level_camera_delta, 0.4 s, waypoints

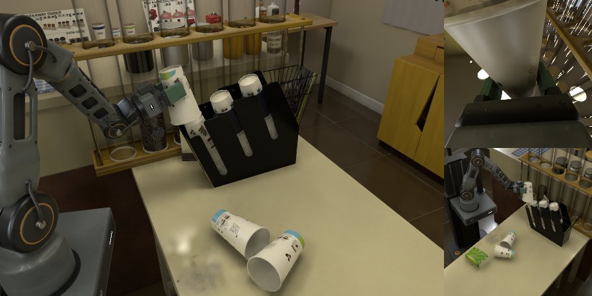R -138 367 884, 84 -27 46, -44 15 89, 61. Base. Camera 1567, -2 54 84, 100 3 0

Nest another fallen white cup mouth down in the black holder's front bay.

R498514523524505489499 B500500500
